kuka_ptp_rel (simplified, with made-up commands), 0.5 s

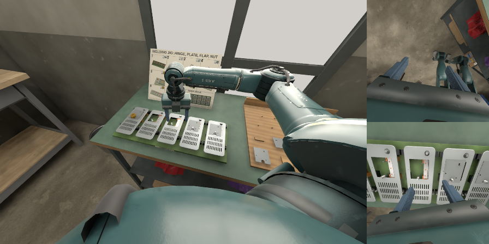R joints 81 41 -83 99 -97 92 81, 477 -179 93, 2 0 -100, -41 -91 0, 71. L joints 138 83 -120 130 -75 99 44, 309 331 209, 0 0 -100, -5 -100 0, 94. Torso joints 372. Base. Head -25 46. Camera 102 -34 482, 63 -30 -72, -43 -91 0

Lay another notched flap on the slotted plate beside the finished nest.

R: PTP_REL {A1 -2.87, A2 22.29, A3 0.78, A4 16.17, A5 0.57, A6 -2.52, A7 -24.48}
